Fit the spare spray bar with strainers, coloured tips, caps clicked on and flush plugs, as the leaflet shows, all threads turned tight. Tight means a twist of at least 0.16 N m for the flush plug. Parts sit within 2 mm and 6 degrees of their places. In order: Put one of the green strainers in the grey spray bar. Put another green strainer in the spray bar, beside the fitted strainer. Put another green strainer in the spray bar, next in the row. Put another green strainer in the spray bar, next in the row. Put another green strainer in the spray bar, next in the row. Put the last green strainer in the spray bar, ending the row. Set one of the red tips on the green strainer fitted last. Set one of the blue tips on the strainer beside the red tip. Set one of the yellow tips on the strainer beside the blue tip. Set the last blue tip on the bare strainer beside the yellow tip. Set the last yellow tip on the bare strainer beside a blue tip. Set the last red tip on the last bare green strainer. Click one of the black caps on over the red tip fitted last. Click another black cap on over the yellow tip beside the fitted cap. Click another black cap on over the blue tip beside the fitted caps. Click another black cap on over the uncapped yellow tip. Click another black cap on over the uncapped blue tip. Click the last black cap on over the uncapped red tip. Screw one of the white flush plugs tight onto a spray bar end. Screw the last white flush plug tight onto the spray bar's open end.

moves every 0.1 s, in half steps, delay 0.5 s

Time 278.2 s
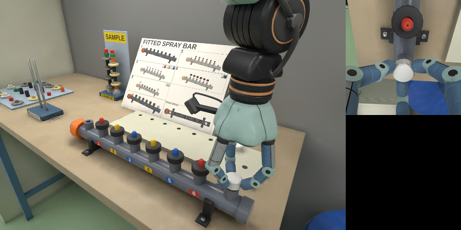C526 R529564320500600500596500528025t500479646i518510646m482509646e471442294

R502500500500612498500
R502500500498612498500
R502500500498610500500
R502500500500612500500
R502500500500612500500
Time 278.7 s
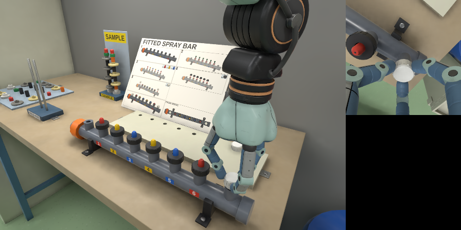C526 R529564320500600500572500431025t500480646i518511646m481509646e471442294

R502498500498610500500
R500500500498612500500
R500500500498604498500t500505498i494497498m509497497
R500498498500564498500t500501499i498499499m503499499
R500500500500522500500t500499500i501500500m499500500
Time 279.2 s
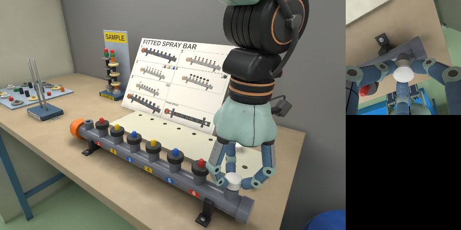C526 R529564320500600500477500403025t500480646i518511646m481509646e471442294

Rt500497500i502502500m497501500
Rt500496500i503502500m496502500
hold
Rt500497500m497502500
Ri501500500
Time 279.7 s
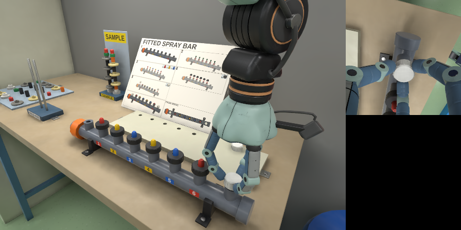C526 R529564320500600500419500441027t500479646i519511646m481510647e471442294

Ri501500500m500501500
Rt500499501i501500500m500501500
hold
Ri501500500
hold
R500500500500492500500
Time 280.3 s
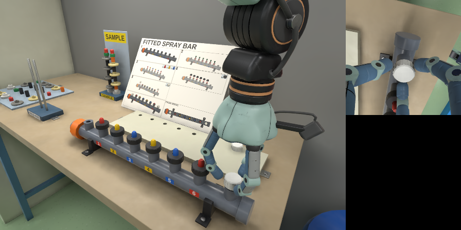C526 R529564320500600500419500441037t500473647i523513646m476513647e471442294

R500500500500454500500
R500500500502414500500
R500500500502394500500
R500498498500388500500
R500498500500388500500
R500500500502390500500
R500502500502390500500
R502500500500388500500
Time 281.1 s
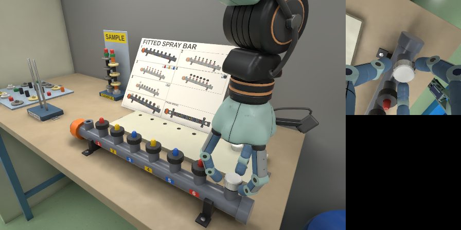C526 R529564320500600500451500413038t500473647i523513646m476513647e471442294

R500500500500390502500
R500500500500392502500
R500500500502388500500
R500500500502386500500
R500500500500388500500
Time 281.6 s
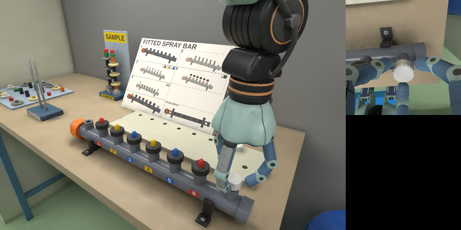C526 R529564320500600500552500415038t500473647i523513646m476513647e471442294

R500500500500390500500
R500500500500390502500
R500500500502388502500
R500500500502388500500
R500500500500388500500
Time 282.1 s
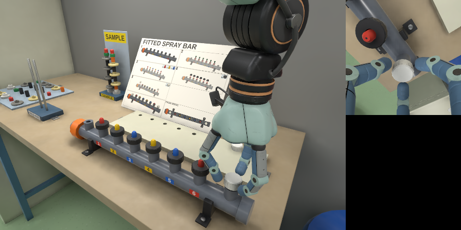C526 R529564320500600500600500502038t500473647i523513646m476513647e471442294

R500500500500390500500
R500500500502390500500
R500500500502390500500
R500500500500390500500
R500500500500390500500
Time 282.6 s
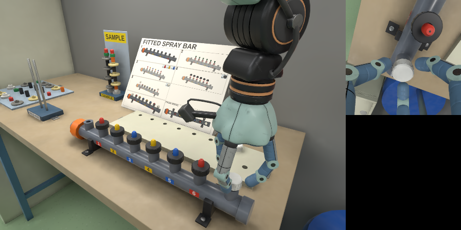C526 R529564320500600500549500587038t500473647i523513646m476513647e471442294

R500500500500388500500
R500500500500388500500
R500500500502388500500t500506500i496498500m505498500
R500500500502388500500
R500500500500396500500t500506500i496498500m505497500
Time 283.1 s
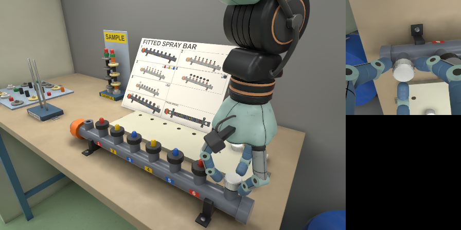C526 R529564320500600500449500586038t500473647i523513646m476513647e471442294

R500500500500434500500t500506500i496498500m505497500
Rt500501500i496498500m501499500
Rt500503499i498498499m504499499
Rt500506497i494496497m508496496
R500500500500508500500m509496496
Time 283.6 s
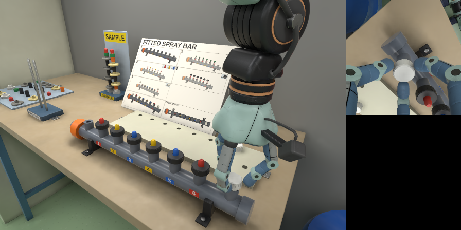C526 R529564320500600500400500500029t500478647i520512646m480512647e471442294

R500500500500546500500
R500500500500588500500
R500500500498606500500i493496497
R500500500498610500500t500507497i492496496m508495496
R498500500498612500500t500508497i491496496m509494496
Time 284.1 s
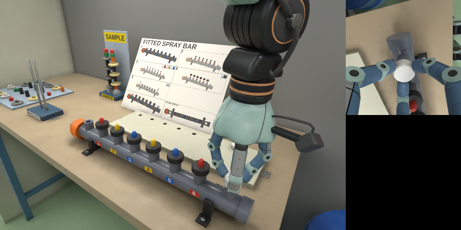C526 R529564320500600500402500482026t500480647i518511647m481510647e471442294

R498500500500612500500i490496495m509494495
R500500500500610500500i490496496
R500500500498610500500t500508496
R500500502498610500500m509495496
R500500502500612500500
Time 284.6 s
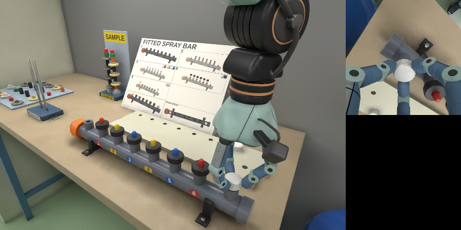C526 R529564320500600500422500562025t500481647i519510646m482510647e471442294

R500500502500612498500
R500498502500614500500
R500498502500612500500
R502500502498610500500
R502500502498612500500
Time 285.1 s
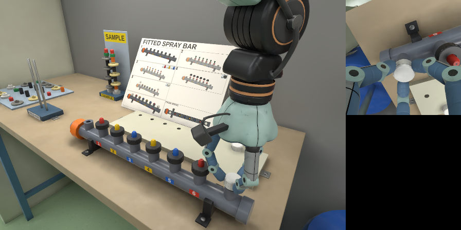C526 R529565320500600500513500599025t500480647i519510646m482510646e471442294

R502498502500612498500
R502498500500614498500
R502500500500610500500
R502500502500612500500
R502500502498612500500
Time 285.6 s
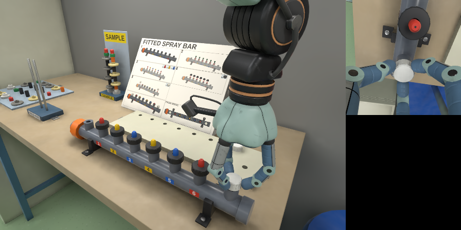C526 R529565320500600500592501538025t500480647i518510646m482510646e471442295

R502500500498610500500
R502498500500612498500
R502498500500614498500
R502500500498612500500
R502500500498610500500
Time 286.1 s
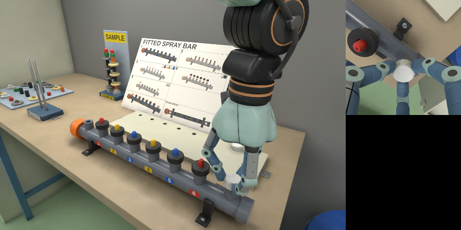C526 R529565320500600500579500439025t500480647i518510646m482510646e471442295

R502500500500612500500
R500498500500612500500
R500498500498604500500t500506498i494497497m508496497
R500500500498564500500t500502499i498499499m503499499
Rt500499500i501501500m499500500
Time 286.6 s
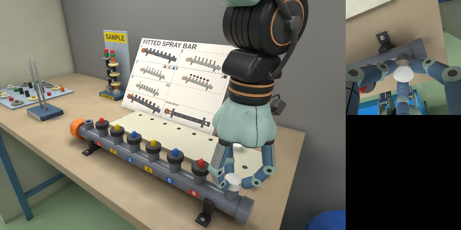C526 R529565320500600500487500401025t500480646i518510646m482510647e472442295

Rt500497500i502501500m497501500
R500500498500500500500t500495500i504502500m495502500
Rt500494500i504503500m495503500
R500500500i503502500m497502500
Rt500498500i501501500m499501500
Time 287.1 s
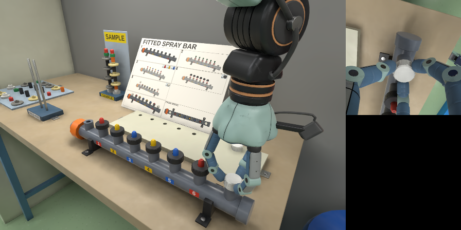C526 R529565320500600500419500441026t500480646i519511646m481511647e472442295

hold
hold
R500500500500454500500
R500500500500408500500
R500500500502392500500
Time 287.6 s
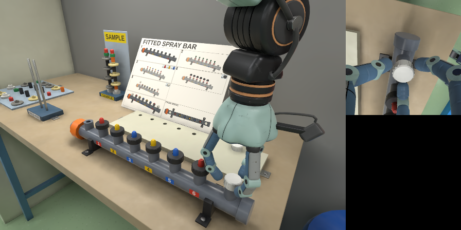C526 R529565320500600500419500441038t500473647i523514646m476513647e472442294

R500500500502388500500
R500500500502388500500
R500500500500388500500
R500500500500390500500
R500500500502390500500
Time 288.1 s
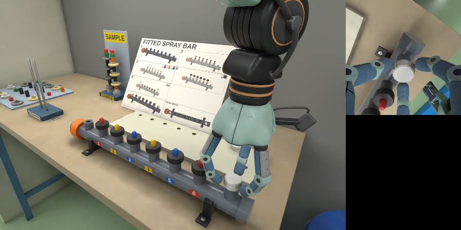C526 R529565320500600500461500408038t500473647i523514646m476513647e471442295

R500500500502390502500
R500500500500388500500
R500500500500390500500
R500498500502390500500
R502500500502388502500
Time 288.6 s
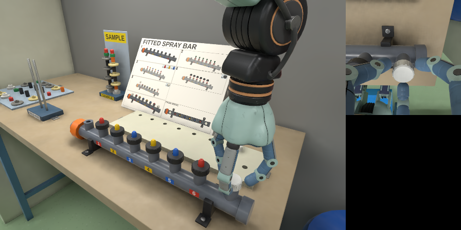C526 R529565320500600500560500420038t500473647i523514646m476513647e471442295

R502500500500388500500
R500500500500388500500
R498500500500390500500
R500500500500388500500
R500500500500388502500
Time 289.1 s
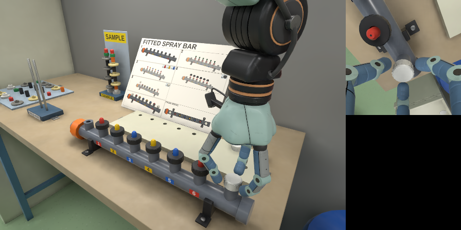C526 R529565320500600500599500511038t500473647i523514646m476513647e471442294

R500500500500388502500
R500500500502388500500
R500500500502390500500
R500500500500388500500
R500500500500390500500
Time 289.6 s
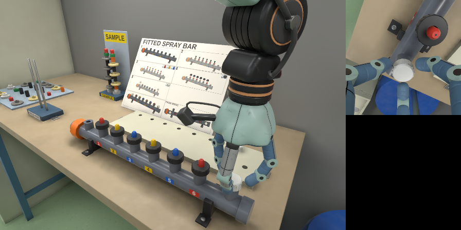C526 R529565320500600500540500592038t500473647i523514646m476513647e471442295

R500500500502390500500
R500500500502388500500
R500500500500390500500t500505500i496498500m505497500
R500500500500390500500
R500500500500396500500t500505500i496498500m505497500
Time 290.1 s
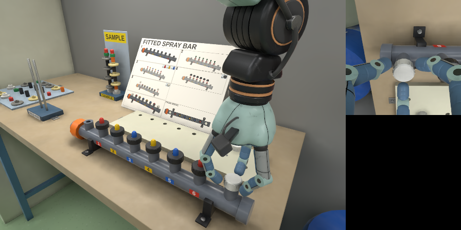C526 R529565320500600500441500581038t500473647i523514646m476513647e471442295

R500500500500436500500t500505500i496497500m505497500
Rt500505500i496497500m501500499
Rt500501500i500499500m502500499
Rt500503498i496497498m507497497
R500500500500508500500t500505497i493496496m510495496
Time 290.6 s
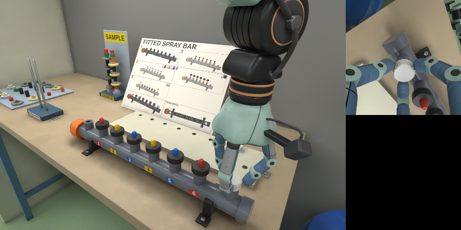C526 R529565320500600500400500491029t500478647i520512646m480511647e471442295

R500500500500546500500m509495497
R500500500500588500500
R500500498500608500500t500505498i492497497
R500500500500610500500t500506497i491496496m508494496
R500500500498610500500t500507497i490496496m510494495
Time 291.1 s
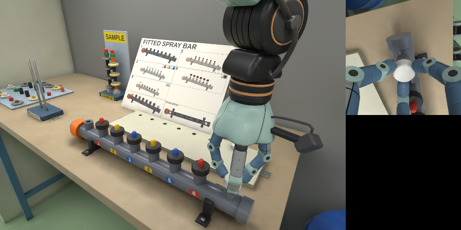C526 R529565320500600500401500483026t500480646i519511646m482510647e471442295

R500500500498612500500
R500500500498610500500
R500500500500612500500m509494496
R500500500500610500500
R500500500498610500500
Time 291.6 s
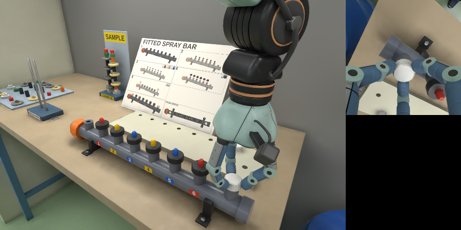C526 R529565320500600500429500570025t500480646i519510646m482510647e471442295

R500500502498612500500
R500500502500612500500
R500500500500612500500
R500500500498610500500
R500500502498614500500
